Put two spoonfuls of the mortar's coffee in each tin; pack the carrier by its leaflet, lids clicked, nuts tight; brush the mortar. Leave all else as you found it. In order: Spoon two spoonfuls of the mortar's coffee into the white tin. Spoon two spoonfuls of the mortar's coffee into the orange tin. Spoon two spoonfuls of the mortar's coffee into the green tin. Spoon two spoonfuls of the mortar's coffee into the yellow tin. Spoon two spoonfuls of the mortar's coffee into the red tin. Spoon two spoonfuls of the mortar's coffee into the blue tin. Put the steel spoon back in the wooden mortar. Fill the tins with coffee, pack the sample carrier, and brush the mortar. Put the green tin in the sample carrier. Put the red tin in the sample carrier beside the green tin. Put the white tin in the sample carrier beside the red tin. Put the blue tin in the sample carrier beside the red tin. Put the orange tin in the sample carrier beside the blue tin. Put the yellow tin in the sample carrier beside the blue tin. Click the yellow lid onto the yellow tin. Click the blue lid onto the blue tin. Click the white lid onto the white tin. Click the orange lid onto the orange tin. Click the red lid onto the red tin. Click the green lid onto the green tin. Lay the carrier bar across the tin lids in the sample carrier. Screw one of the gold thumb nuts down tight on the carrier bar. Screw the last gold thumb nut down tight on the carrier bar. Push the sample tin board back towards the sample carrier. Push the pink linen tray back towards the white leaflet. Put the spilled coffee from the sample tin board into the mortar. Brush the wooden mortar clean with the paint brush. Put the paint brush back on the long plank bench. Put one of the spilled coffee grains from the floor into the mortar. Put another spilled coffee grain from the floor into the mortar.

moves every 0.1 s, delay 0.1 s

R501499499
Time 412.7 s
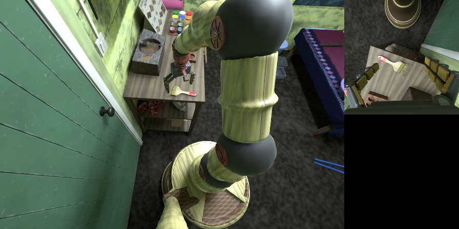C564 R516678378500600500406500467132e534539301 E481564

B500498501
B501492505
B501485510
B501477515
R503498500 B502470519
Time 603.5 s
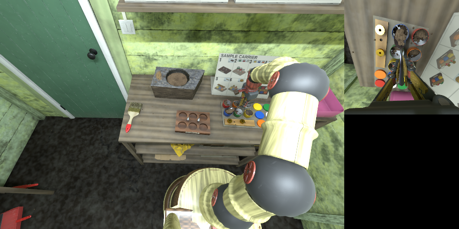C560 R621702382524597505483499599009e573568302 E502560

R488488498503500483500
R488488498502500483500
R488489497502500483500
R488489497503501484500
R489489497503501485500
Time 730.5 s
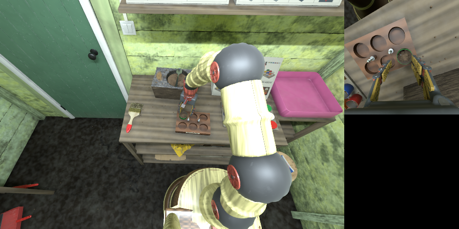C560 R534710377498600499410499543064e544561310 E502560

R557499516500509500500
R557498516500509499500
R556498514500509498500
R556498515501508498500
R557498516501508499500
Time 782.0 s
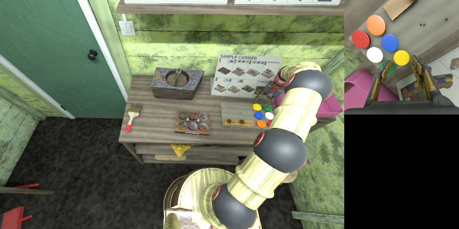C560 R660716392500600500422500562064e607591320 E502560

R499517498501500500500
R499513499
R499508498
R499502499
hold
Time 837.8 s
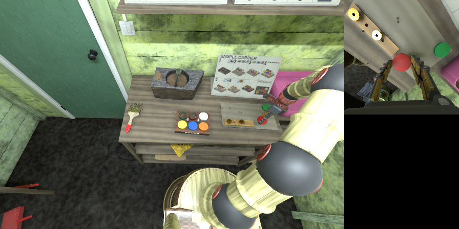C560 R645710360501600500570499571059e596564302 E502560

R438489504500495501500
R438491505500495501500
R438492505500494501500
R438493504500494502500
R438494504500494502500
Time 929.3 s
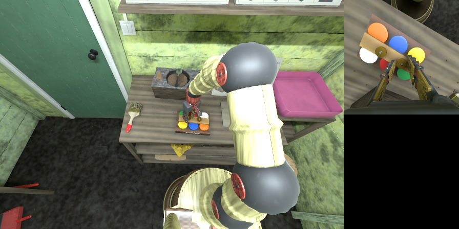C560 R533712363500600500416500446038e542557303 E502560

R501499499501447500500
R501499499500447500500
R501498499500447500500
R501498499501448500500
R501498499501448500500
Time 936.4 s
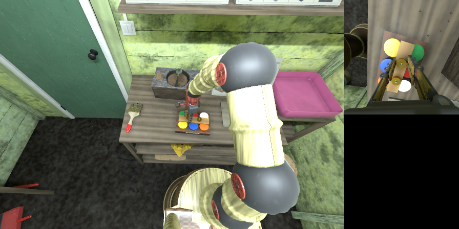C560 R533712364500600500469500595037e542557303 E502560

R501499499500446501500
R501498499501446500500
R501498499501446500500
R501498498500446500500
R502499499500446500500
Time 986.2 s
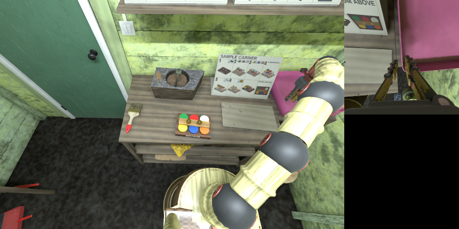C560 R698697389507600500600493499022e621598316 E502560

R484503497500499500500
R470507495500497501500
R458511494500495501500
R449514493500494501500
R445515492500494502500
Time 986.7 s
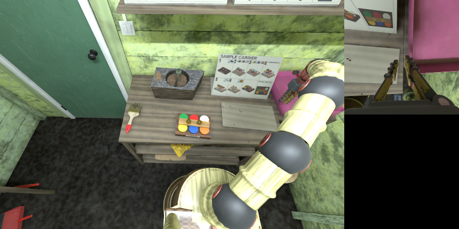C560 R683702387506600500600494505022e613587315 E502560

R445516492500494502500
R445517492499494502500
R445517492499494502500
R444516493500494502500
R444516493500494503500
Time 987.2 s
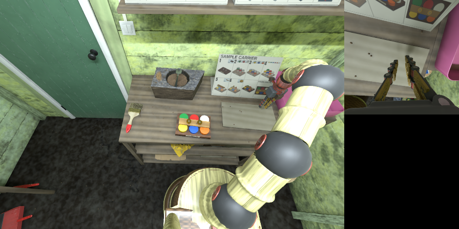C560 R657711384504600500599496515022e603580315 E502560

R446516492500494503500
R457517493499495502500
R470516495499497501500
R485514498500499501500
R495511499
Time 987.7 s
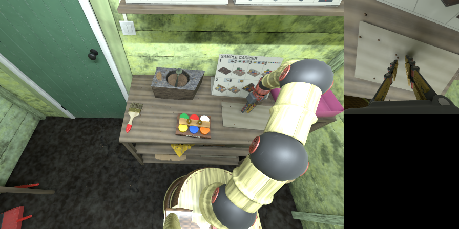C560 R632722382501600500597499525022e594578317 E502560

R499506499
hold
hold
R498498500
R498498502
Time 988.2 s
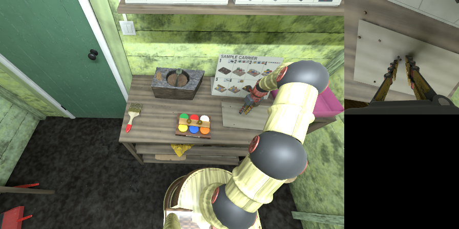C560 R631725382500600500597500525022e594580318 E502560

R498499503
R499500502
R499500501
hold
hold
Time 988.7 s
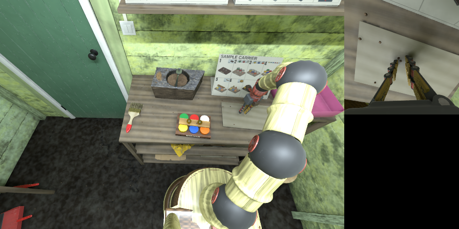C560 R631725383500600500597500525022e594580319 E502560

R499500501501500500490
R499500501501500500490
R499501500500500500484
hold
hold
hold
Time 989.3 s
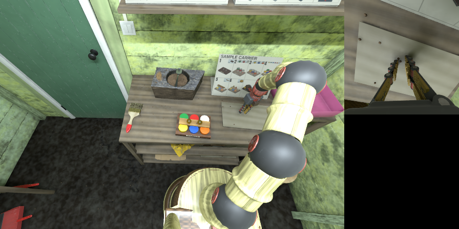C560 R631725383500600500597500525015e594581319 E502560

R499500499
hold
R499494499
R499487499
R492478502501498500500
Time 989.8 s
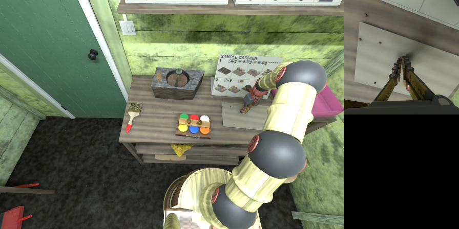C560 R630724383500600500597500525003e593579318 E502560

R477471508500495500500
R463469514500492499500
R453470518500489499500
R449471520500488500500
R449471520499488501500
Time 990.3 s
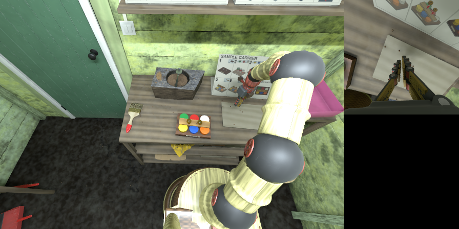C560 R611708391501600501592499540003e581570317 E502560

R449472520499488501500
R448472520500488501500
R447474520500488501500
R447478521500488501500
R446482522500488501500
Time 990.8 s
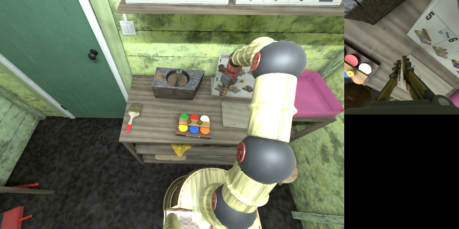C560 R583695403501600500580499560003e566565318 E502560

R446484522500487501500
R446487521500487501500
R445489522500487501500
R445492522500487501500
R444494522501487501500
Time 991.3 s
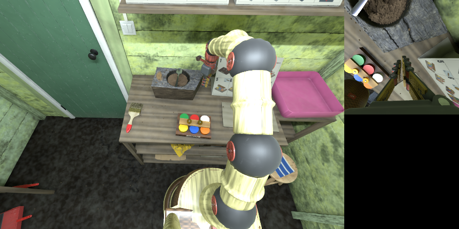C560 R553689416501600499563500578003e552568324 E502560

R446494522501488501500
R449495520500488501500
R459496516500490501500
R473497510501494501500
R487496505501496501500
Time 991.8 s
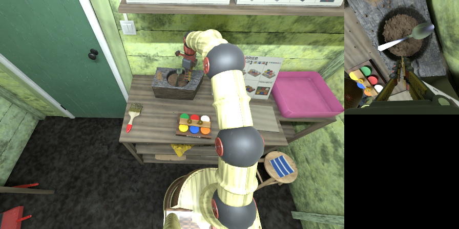C560 R529687426501600500547500588003e541575329 E502560

R497497501
hold
R501499499
hold
hold
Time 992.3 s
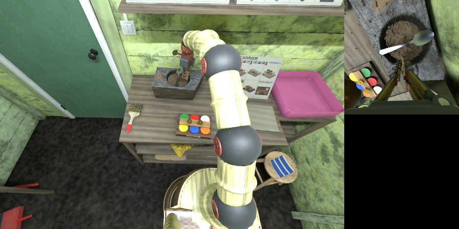C560 R528687427500600500546500589003e540576330 E502560

hold
R503498498
hold
hold
hold
R501498499500500500521
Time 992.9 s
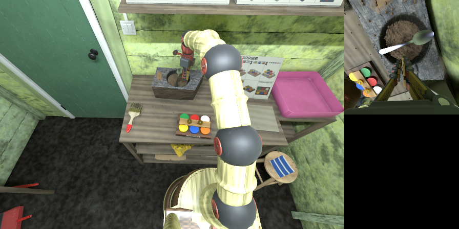C560 R528687427500600500546500589003e540576330 E502560

hold
hold
hold
hold
hold
hold
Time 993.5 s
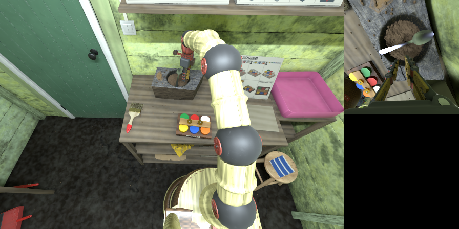C560 R528687427500600500546500589024e540576330 E502560

hold
R501497498
R503492498
R508488496
R528492489
R548500481
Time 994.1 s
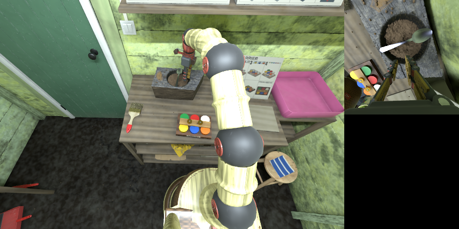C560 R534684425501600500545500589024e544573328 E502560

R558505477
R558506478
R556509478
R555512479
R554515479500500499500
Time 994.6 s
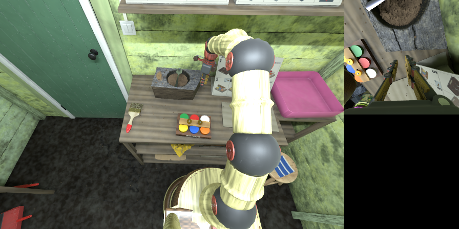C560 R563690413500600500546500589024e557567322 E502560

R553518479
R552523480
R551526481
R550530481
R549531481
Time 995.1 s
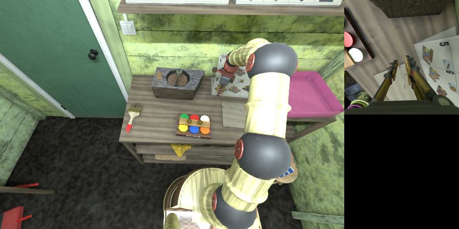C560 R591704403500600500546500589024e571570321 E502560

R548532481
R546531481
R538529485
R528526488
R515520493
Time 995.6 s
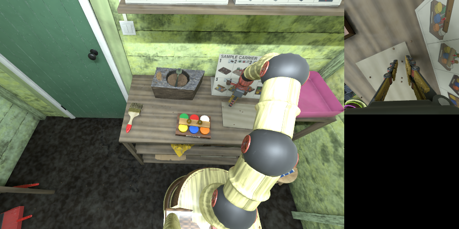C560 R613721394499600500546500589024e584579323 E502560

R504513498
R499505500
hold
R498500499
hold
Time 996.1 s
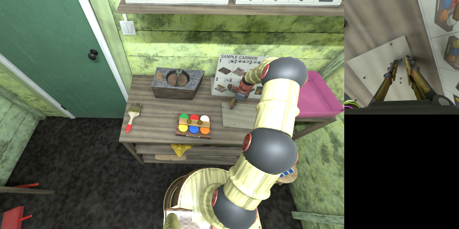C560 R615725394500600500545500589024e585582324 E502560

hold
R497499499
R496498500
R496500500
R498501500
hold
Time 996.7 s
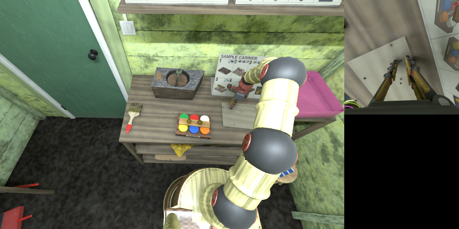C560 R614725394500600500545500589024e585582325 E502560

hold
R498501499500501500490
R498501499501501500490
R498501499501500500483
hold
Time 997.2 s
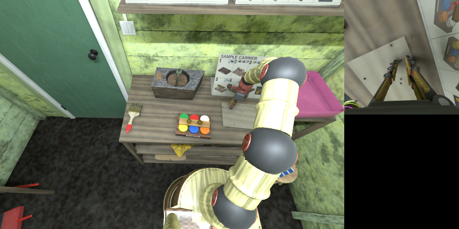C560 R614725394500600500546500589021e585582325 E502560

hold
hold
hold
hold
R500495499
R500487499
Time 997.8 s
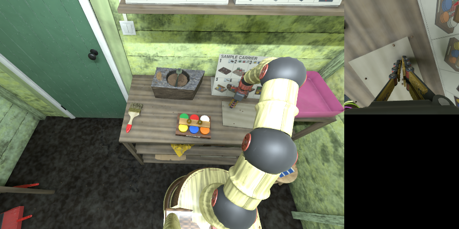C560 R614725394500600500546500589003e585582324 E502560

R499485499
R499490499
hold
hold
R499499500
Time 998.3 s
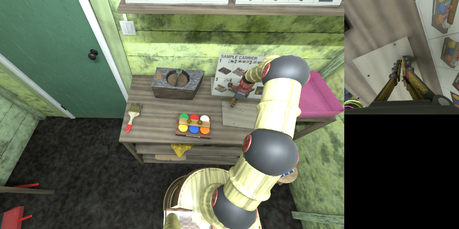C560 R614722394500600500546499589003e584579323 E502560

hold
R498498499
R497497500
hold
hold
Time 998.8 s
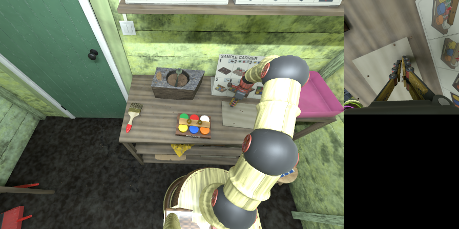C560 R613722394500600500546499589003e584579323 E502560

hold
R496491500
R491482502
R477471507
R463465511
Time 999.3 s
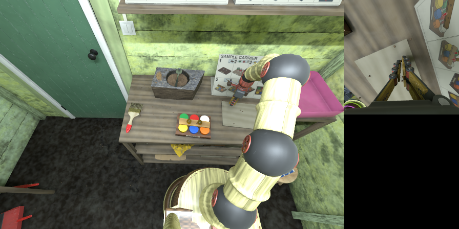C560 R610717395500600501546499589003e580575321 E502560

R456461515
R456461515
R457462515
R457463515
R456466515499500501500
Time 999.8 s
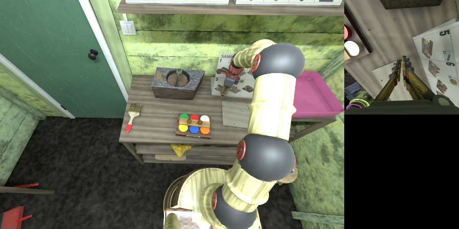C560 R588697404501600501546499589003e567566319 E502560

R455470516
R453477516
R452483517
R451490517
R449496518
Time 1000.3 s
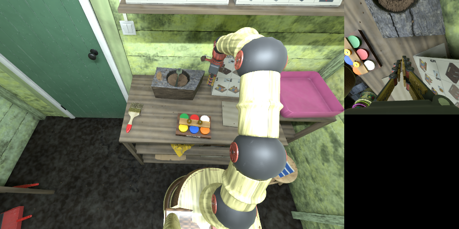C560 R563684414501600500546500589003e555565321 E502560

R448501519
R448505518
R450506517
R456505515
R469504510
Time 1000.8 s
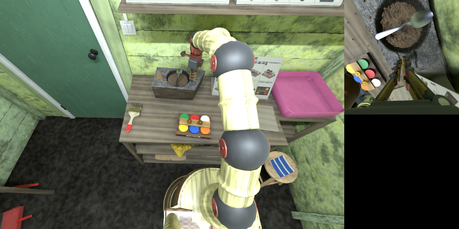C560 R535686424501600499546500589003e542574329 E502560

R482501506
R493499502
hold
hold
hold
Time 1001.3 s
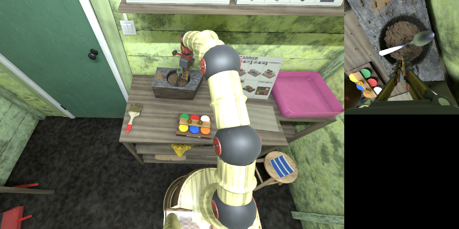C560 R527688427501600500546500589003e540576330 E502560

hold
hold
R502498498
R503498498
hold
hold
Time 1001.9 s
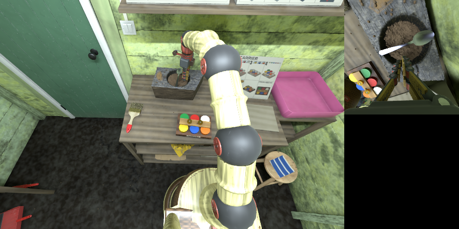C560 R528688427500600500546500589003e540576330 E502560

hold
R501498498500499500521
hold
R501498499500500500500
hold
hold
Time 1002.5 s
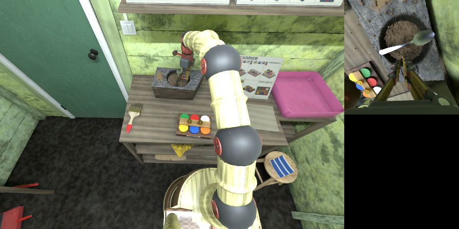C560 R528688427501600500545500589016e540576330 E502560

hold
hold
hold
R502496498
R503490498
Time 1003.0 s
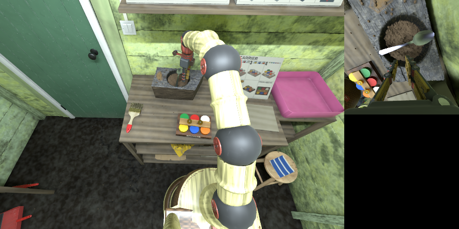C560 R528688427501600500545500589024e540576330 E502560

R511485494
R531486486
R548490479
R555492476
R554495477
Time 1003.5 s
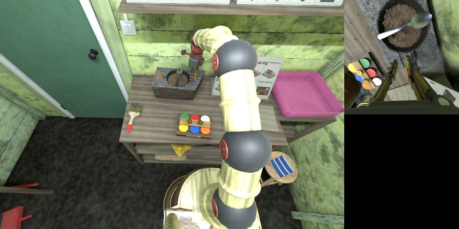C560 R543683421500600500546500589024e546569325 E502560

R551501478
R548508479
R547515480
R545522480
R542530481
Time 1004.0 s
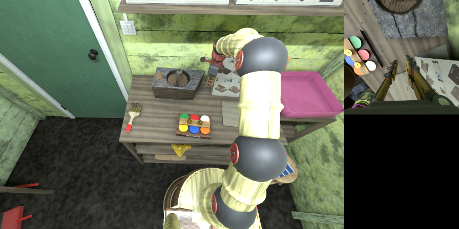C560 R569687409500600500545500589024e558564319 E502560

R540536483
R539539483
R539539483
R539540482
R535538484
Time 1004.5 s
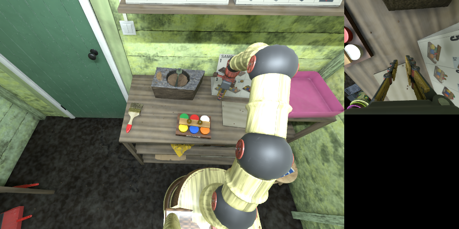C560 R593711399500600499545501589024e572572322 E502560

R528533487
R518527491
R508519496
R501511498
R499503499
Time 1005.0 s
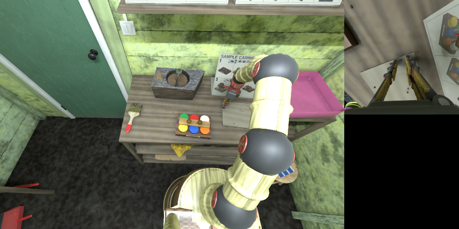C560 R601725395500600500545501589024e578580325 E502560

hold
hold
R498498499
hold
R498498500
R498500500
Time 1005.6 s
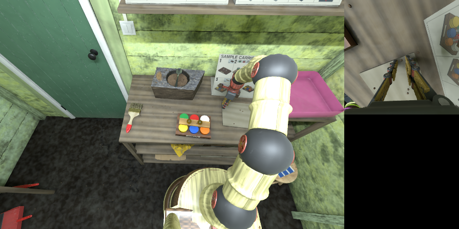C560 R601725395500600500545500589024e578580325 E502560

hold
hold
R499500499500500500482
hold
hold
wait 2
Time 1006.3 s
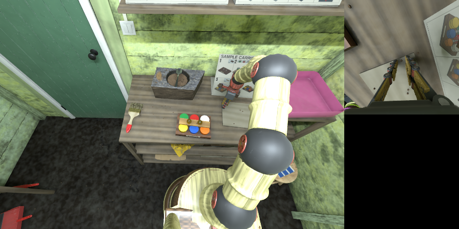C560 R601725396500600500545500589022e578580326 E502560

hold
hold
hold
hold
hold
R500493500
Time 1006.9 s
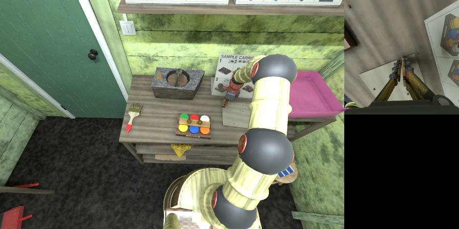C560 R600725395500600500545500589002e578580325 E502560

R500486500
R493475502
R480465506
R468458512
R460456515
